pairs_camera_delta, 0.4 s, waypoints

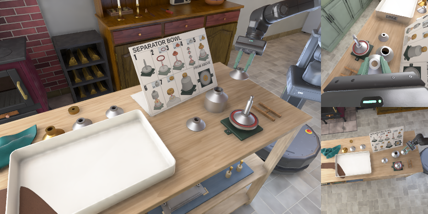R 334 -165 798, -39 92 2, -83 -36 43, 31. Base. Camera 574, 0 -77 -64

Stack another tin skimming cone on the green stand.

position x=-2 y=+76 z=-130 rotation rx=-0.3 ry=-7.4 rz=-6.2 grip=-9
